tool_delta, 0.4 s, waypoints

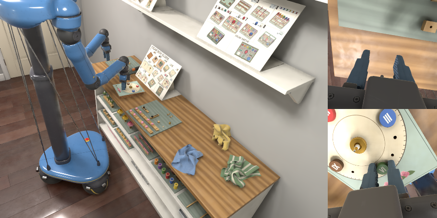R -211 1014 1532, 0 100 0, -4 0 -100, 21. L -408 958 1891, 4 100 6, 55 3 -83, 44. Base. Camera 1862, 6 61 79, 100 -10 0

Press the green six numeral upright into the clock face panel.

R500500498500500500479 L499500499500500500500 B500500500
